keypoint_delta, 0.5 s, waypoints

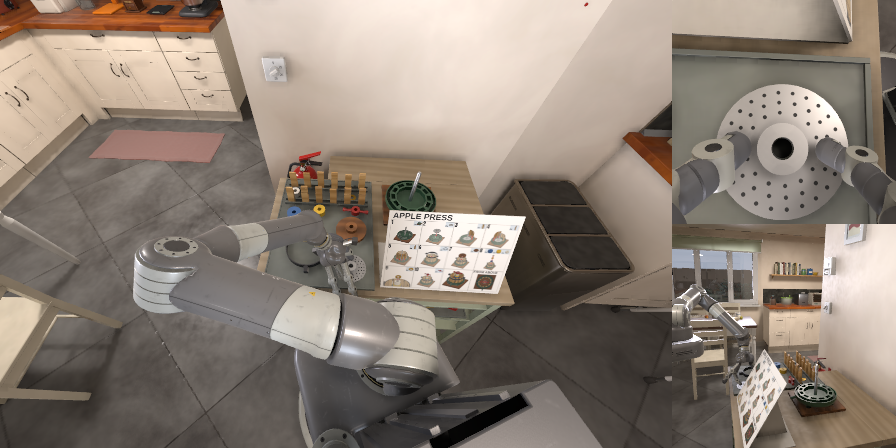R 50 870 434, 50 87 -3, -6 0 -100, 51, tips 0 -38 175, 30 125 157, 0 36 178, -30 124 157. Base. Camera 908, 0 81 58, 100 0 0

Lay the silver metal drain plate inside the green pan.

R500501500498500485500500516t500511500i500500500m500488500 B500500500
